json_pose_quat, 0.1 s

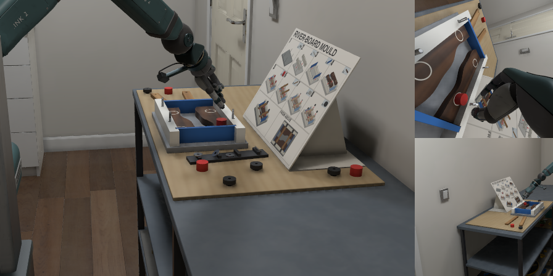R 492 -573 984, -15 -52 -84, 96 -28 0, 19, tips 15 23 124, 15 71 126, 7 43 74. Base. Camera -944 -246 1405, 92 -19 -34, -19 -98 2
{"arm": {"position": [0.492, -0.573, 0.984], "rotation": [0.169, 0.766, 0.577, -0.226], "gripper": 0.019, "thumb": [0.015, 0.023, 0.124], "index": [0.015, 0.071, 0.126], "middle": [0.007, 0.043, 0.074]}, "base": [0.000, 0.000, 0.000]}

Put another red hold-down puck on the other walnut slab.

{"arm": {"position": [0.492, -0.573, 0.988], "index": [0.015, 0.070, 0.126], "middle": [0.007, 0.043, 0.075]}}
